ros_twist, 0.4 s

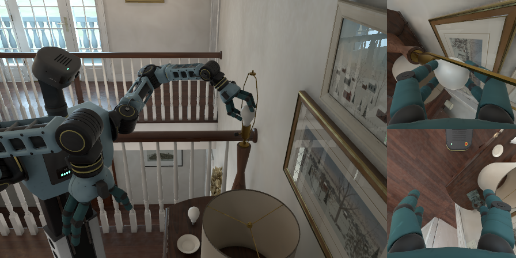R 492 -127 1475, 0 0 -100, 0 100 0, 112, tips 19 -66 131, 19 66 131, -19 66 131, -19 -66 131. L 397 601 1432, 71 24 -66, 63 21 75, 46, tips 19 30 131, 19 -32 131, -19 -32 131, -19 31 131. Camera 951 -326 1973, -58 64 -51, 74 68 1

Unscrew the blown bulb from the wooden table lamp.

right_twist: {linear: {x: 0.000, y: -0.002, z: 0.000}, angular: {x: 0.00, y: 0.00, z: 0.00}}
right_gripper: {position: 0.112}
right_thumb: {thumb_x: 0.000, thumb_y: 0.000, thumb_z: 0.000}
right_index: {index_x: 0.000, index_y: 0.000, index_z: 0.000}
right_middle: {middle_x: 0.000, middle_y: 0.000, middle_z: 0.000}
right_ring: {ring_x: 0.000, ring_y: 0.000, ring_z: 0.000}
left_twist: {linear: {x: 0.007, y: -0.006, z: 0.000}, angular: {x: 0.02, y: 0.02, z: 1.55}}
left_gripper: {position: 0.028}
left_thumb: {thumb_x: 0.000, thumb_y: -0.017, thumb_z: -0.004}
left_index: {index_x: 0.000, index_y: 0.027, index_z: -0.007}
left_middle: {middle_x: 0.000, middle_y: 0.027, middle_z: -0.006}
left_ring: {ring_x: 0.000, ring_y: -0.027, ring_z: -0.007}
